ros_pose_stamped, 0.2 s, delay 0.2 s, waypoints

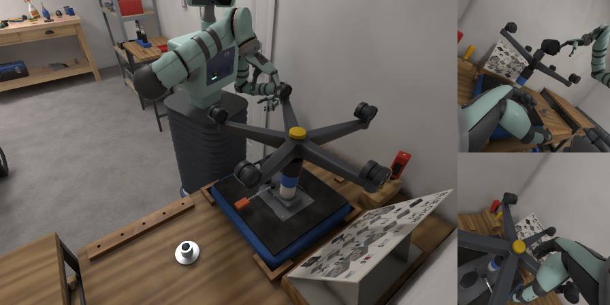R 460 -206 511, -2 0 -100, 100 -1 -2, 70, tips 12 -2 104, 18 81 105, 3 81 105. L 269 102 268, -42 -90 -8, -91 43 0, 50, tips 12 -8 105, 18 -71 105, 3 -70 105. Base. Camera 822 -800 839, -51 58 -64, 77 64 -3
right_pose: {position: {x: 0.4604, y: -0.2061, z: 0.5108}, orientation: {x: -0.711, y: -0.703, z: 0.009, w: 0.009}}
right_gripper: {position: 0.0702}
right_thumb: {thumb_x: 0.0124, thumb_y: -0.0019, thumb_z: 0.1045}
right_index: {index_x: 0.0182, index_y: 0.0811, index_z: 0.1054}
right_middle: {middle_x: 0.0032, middle_y: 0.0806, middle_z: 0.1051}
left_pose: {position: {x: 0.2685, y: 0.1024, z: 0.2679}, orientation: {x: 0.395, y: -0.621, z: 0.362, w: 0.572}}
left_gripper: {position: 0.0497}
left_thumb: {thumb_x: 0.0124, thumb_y: -0.0084, thumb_z: 0.1045}
left_index: {index_x: 0.0179, index_y: -0.0708, index_z: 0.1054}
left_middle: {middle_x: 0.0032, middle_y: -0.0705, middle_z: 0.1054}
base: {forward: 0.0000, left: 0.0000, turn_left: 0.000}

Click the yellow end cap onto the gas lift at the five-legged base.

right_pose: {position: {x: 0.3880, y: -0.2204, z: 0.5508}, orientation: {x: -0.717, y: -0.697, z: 0.018, w: 0.015}}
right_gripper: {position: 0.0700}
right_thumb: {thumb_x: 0.0123, thumb_y: -0.0019, thumb_z: 0.1045}
right_index: {index_x: 0.0181, index_y: 0.0809, index_z: 0.1055}
right_middle: {middle_x: 0.0039, middle_y: 0.0805, middle_z: 0.1051}
left_pose: {position: {x: 0.2687, y: 0.1019, z: 0.2677}, orientation: {x: 0.395, y: -0.620, z: 0.366, w: 0.570}}
left_gripper: {position: 0.0502}
left_thumb: {thumb_x: 0.0126, thumb_y: -0.0083, thumb_z: 0.1045}
left_index: {index_x: 0.0177, index_y: -0.0712, index_z: 0.1059}
left_middle: {middle_x: 0.0032, middle_y: -0.0702, middle_z: 0.1048}
